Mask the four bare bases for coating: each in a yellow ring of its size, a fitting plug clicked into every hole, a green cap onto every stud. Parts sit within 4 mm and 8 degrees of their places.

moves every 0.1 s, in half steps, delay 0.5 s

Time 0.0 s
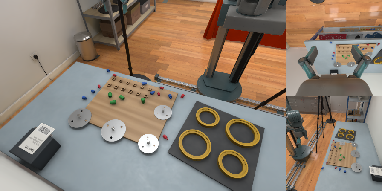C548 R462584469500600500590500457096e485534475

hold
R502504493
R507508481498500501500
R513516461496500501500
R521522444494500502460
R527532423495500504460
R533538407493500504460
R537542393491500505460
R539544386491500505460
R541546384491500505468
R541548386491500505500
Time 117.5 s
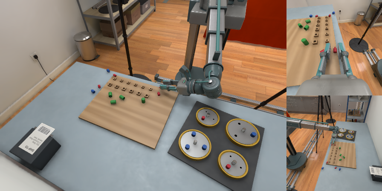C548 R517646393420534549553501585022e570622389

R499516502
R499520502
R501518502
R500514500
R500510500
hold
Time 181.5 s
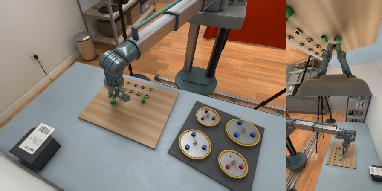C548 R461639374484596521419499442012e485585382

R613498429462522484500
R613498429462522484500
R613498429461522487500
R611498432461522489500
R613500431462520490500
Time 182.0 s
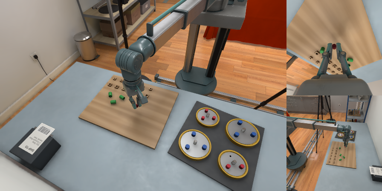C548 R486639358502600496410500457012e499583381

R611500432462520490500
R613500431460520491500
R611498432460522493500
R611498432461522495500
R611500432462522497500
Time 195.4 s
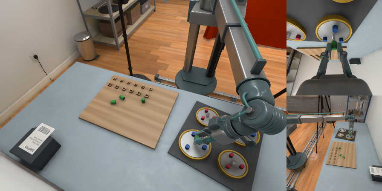C548 R541638317455587522457500410017e572589329

R500520500
R500520500
R500518500
R500518500
R499522498499500498500
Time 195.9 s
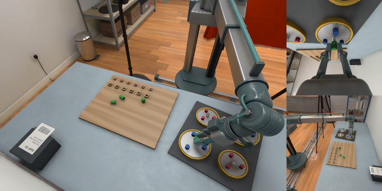C548 R541641317455587522457500410017e572592329

R499526498
R499532498499500496500
R499534498
hold
hold
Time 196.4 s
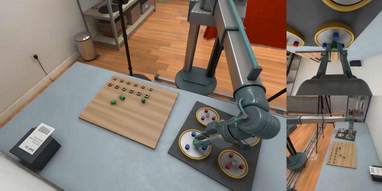C548 R541645317455587522457500410017e572596329

R500518500499500498500
R500504500502500499510
R500500500502500499505
hold
hold
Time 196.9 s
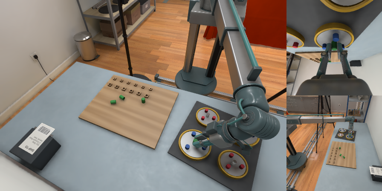C548 R541646317455587521457499410017e572597329

hold
hold
hold
R500486500
R499472502
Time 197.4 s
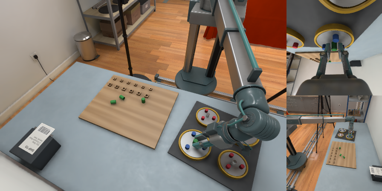C548 R541646317455586522457500410022e572597329

R491456511497500497500
R480452523496502495505
R458462548495504489500
R438480573493506483500
R422492590490508480500
R418500595487508479500
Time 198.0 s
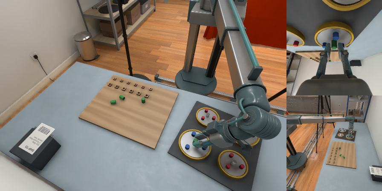C548 R541644317455586522457500410022e572594329

R418504595487508479500
R418506595487508479500
R418506595487508479500
R418506595487508479500
R420508595487508479500
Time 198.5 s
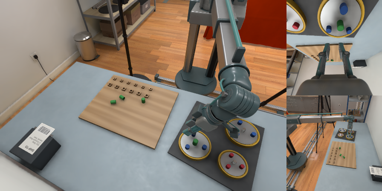C548 R531637328464591519454500411027e558585342

R419508593488508481500
R421510592488508481500
R424512589488508481500
R433516578489506484500
R446520564490506488500
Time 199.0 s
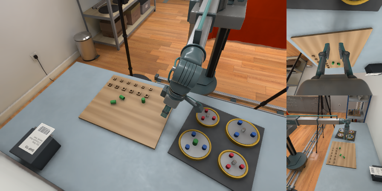C548 R512638350480597511448500414027e534583366

R462522542493504492500
R480524523
R490516509
R499508502
hold
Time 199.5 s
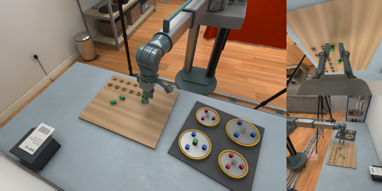C548 R495640370496600503443500418027e511584389

hold
R500506500
R500512500
R500516500
R500514500
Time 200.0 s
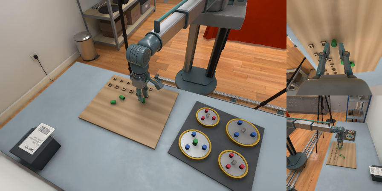C548 R490644376500600500442500419027e505588396

R500512500
R500508500
hold
hold
hold
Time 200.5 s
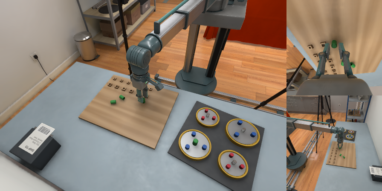C548 R490646376500600500442500419027e505589396

R500500500500500500473
hold
hold
hold
hold
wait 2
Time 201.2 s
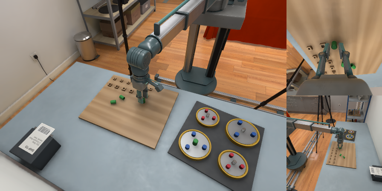C548 R490647376500600500442500419027e505591396

hold
R500492500
R502480499
R515468494
R539464484
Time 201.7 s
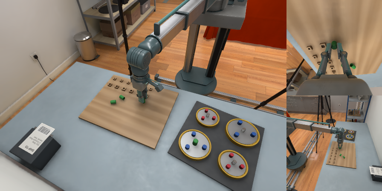C548 R490647376500600500442500419017e505591396

R571466471
R597472461
R612478454
R621480452
R623482451
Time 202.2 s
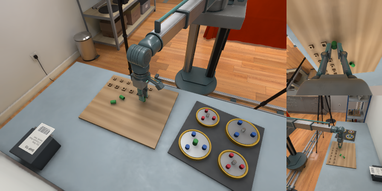C548 R491644375500600500442500419017e505588396

R625482451499500498500
R625482449
R625484449
R623486449
R619490452
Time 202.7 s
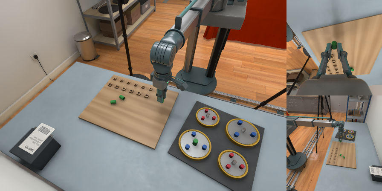C548 R514638366499600500442500419017e524583389

R610494455
R595502462
R569512471
R539522484
R517522493
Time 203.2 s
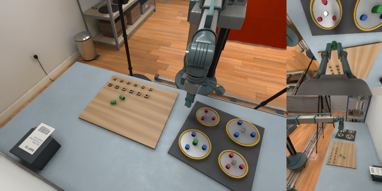C548 R542634355500600500442500419017e548579379

hold
hold
R500500500
hold
hold
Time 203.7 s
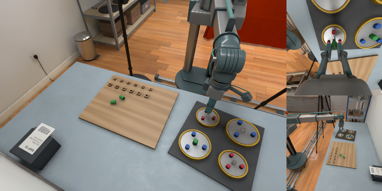C548 R559636348500600500442500419017e565580372

R500504500
R500508500
R500512500
R500512500
R500512500
R500514500
R500518500
R500520500
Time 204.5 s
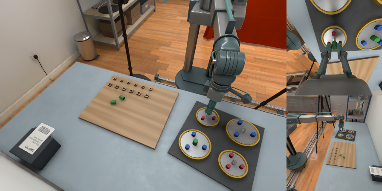C548 R559638348500600500442500419017e566582372

R500520500
R499518498
R499520498
R499522498
R500524500
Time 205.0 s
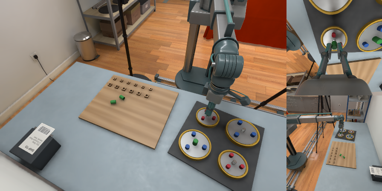C548 R559641348500600500442500419017e566585372

R499532498
R499534498
hold
hold
R499516498
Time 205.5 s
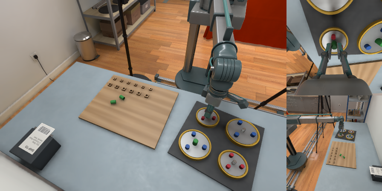C548 R559644348500600500442500419017e566588372

R500504500502500499510
R500502500500500500505
R500502500500500500500
R500502500
hold
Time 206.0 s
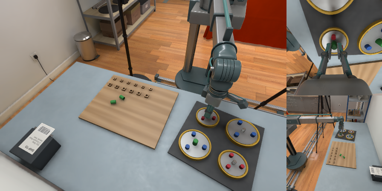C548 R559645348500600499442499419017e566589371

hold
R500488500
R494476502
R474468510497502497500
R448472522493502492505
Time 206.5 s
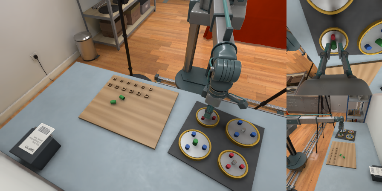C548 R559645348500600500442500419022e566589372

R420482532490502486500
R399490540489502483500
R388494544486504481500
R382498545486504481500
R382500545484504482500
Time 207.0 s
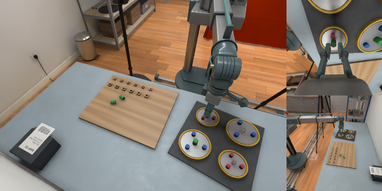C548 R558642348500600499442500419022e564586372

R382502545484504482500
R382502545484504482500
R380504546486504481500
R381504548486504481500
R383504547486504481500
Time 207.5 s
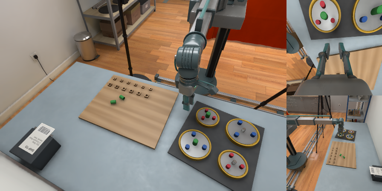C548 R536639357513599490440500420027e539584385

R383502547484504482500
R382502545484504482500
R380504546484504482500
R382504545484504482500
R386508544484502482500
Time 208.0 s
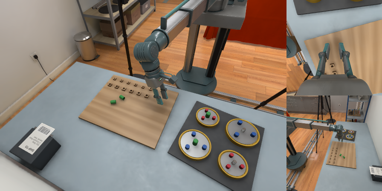C548 R509639367527594478437500422027e508587400

R390510543485502484500
R403514537487502485500
R420516532490504488500
R448520522493502492500
R470522513
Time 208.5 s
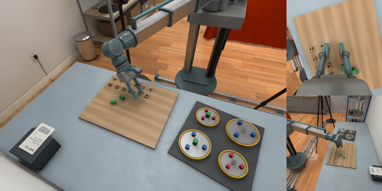C548 R483640377539586466435500424027e478591414

R488516503
R496508501
R500502500
hold
hold
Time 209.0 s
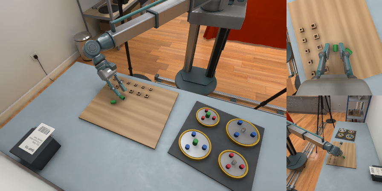C548 R462643385547577458433500425027e455598425

R502510499
R502520499
R501526498
R499524498
R500518500
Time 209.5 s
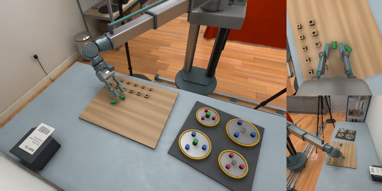C548 R461645386548577458434500425027e453601425

R500512500
R500508500
hold
hold
hold
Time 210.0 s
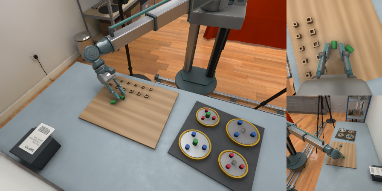C548 R461649385548577458434500425027e453604425

R500500500500500500473
hold
hold
hold
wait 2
R500494500
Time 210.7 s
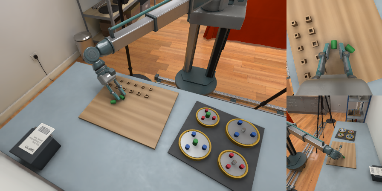C548 R461651385548577457434500425027e453605425

R500480500
R510470491503494503500
R528466475507484510500
R551470454511470517500
R571472437516458525500
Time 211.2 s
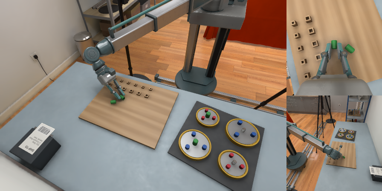C548 R461651385548577457434500425017e453605425

R585478427519450530500
R592482423518446534500
R593484420515446537500
R594488422511446538500
R594488422507446538500
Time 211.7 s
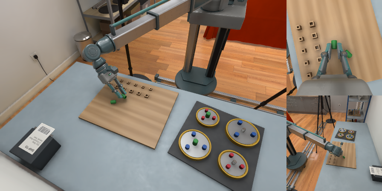C548 R465645382547581464440500420017e457598418

R596488422505446538500
R596488422501444539500
R598490423497444540500
R598490423493444540500
R599490425491444540500
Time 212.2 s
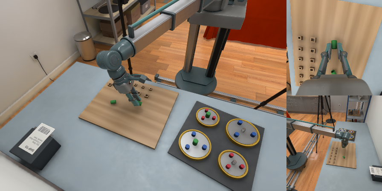C548 R485641365533594492477500403017e482588389

R598490423487444539500
R601490424482444539500
R601490424479442535500
R603490424475442535500
R602490422472440533500
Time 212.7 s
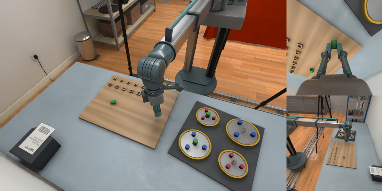C548 R507639347504600500520500402017e517583369

R602490422468440532500
R602492422465438529500
R602494422464438525500
R600496422462438520500
R596498424459440516500
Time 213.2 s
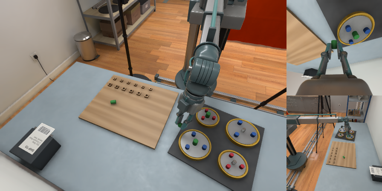C548 R529636330478596483561500420017e550583364

R586502431462446511500
R574508441465454508500
R554516457474466504500
R528524475485480500500
R510524491494490500500
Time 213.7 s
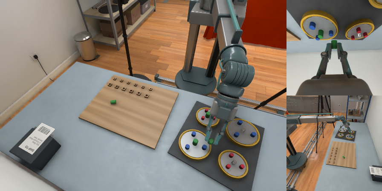C548 R552635313475581447591500457017e573589367

R501516498
hold
hold
R500506500
R499510498
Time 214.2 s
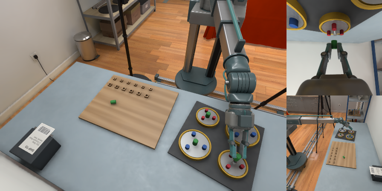C548 R568637301491565424599500488017e578599368

R500512500
R500512500
R500512500
R500514500
R500518500
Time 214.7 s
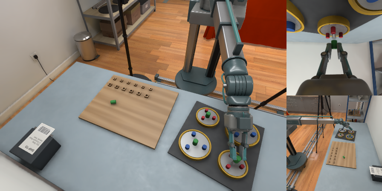C548 R568639300492564424600500490017e577601368

R499522498
R500520500
R500518500502500499500
R499520498
R499522498504500499500
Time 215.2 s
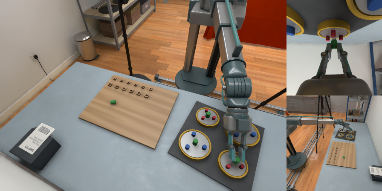C548 R568641300492564424600500490017e578603368

R499526498
R499534496506500498500
hold
R499534496
hold
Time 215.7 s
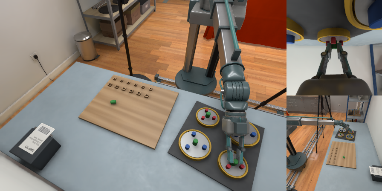C548 R568646300492564424600500490017e577607368

hold
R499518498504500501500
R499504498502500499510
R499502498502500499505
hold
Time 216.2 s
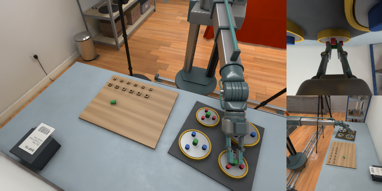C548 R568646300493564423600500490017e577608368

R500496500
hold
hold
hold
R500486500
R498470501
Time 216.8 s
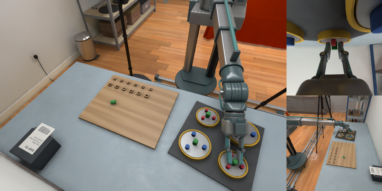C548 R568646300493564423600500490022e577608368

R488456508502496499500
R472450519504488501505
R444462535508476500500
R417476552511464501500
R398490564515458500500
R391496570515454502500
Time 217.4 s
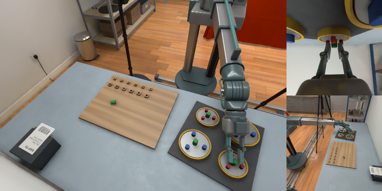C548 R568644300493564424600500490022e577606368

R389500570515452502500
R389500570516452504500
R389502568516452506500
R389502568515452508500
R389504570515452508500
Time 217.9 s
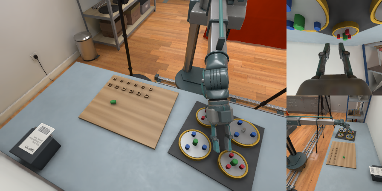C548 R554637309506569428600500509027e558597373

R387504571515452508500
R387504571513452509500
R387504571514452511500
R388504573512452513500
R390504572512452513500
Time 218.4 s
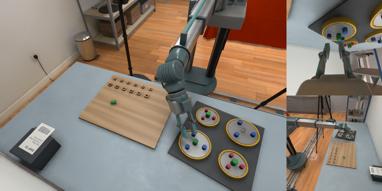C548 R530637324528578443590500544027e525592379

R388504573510452514500
R387502571510452514500
R387502571509450516500
R388502573507450517500
R390504572507450517500
